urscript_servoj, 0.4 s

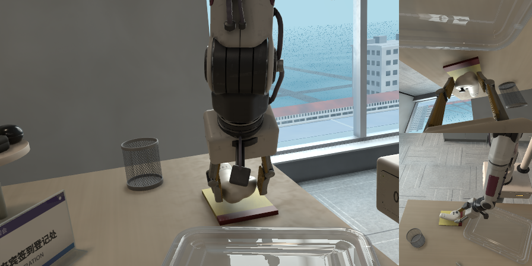R joints 19 34 140 90 -35 -15, 296 -267 53, -11 -57 -81, 99 -13 -5, 65. Camera 469 354 325, -17 -95 -25, -97 20 -10
servoj([0.3402, 0.6010, 2.4383, 1.5701, -0.6138, -0.2541])
rq_move(140)

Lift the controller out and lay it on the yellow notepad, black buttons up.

servoj([0.3472, 0.6361, 2.4359, 1.5241, -0.6003, -0.1958])
rq_move(157)
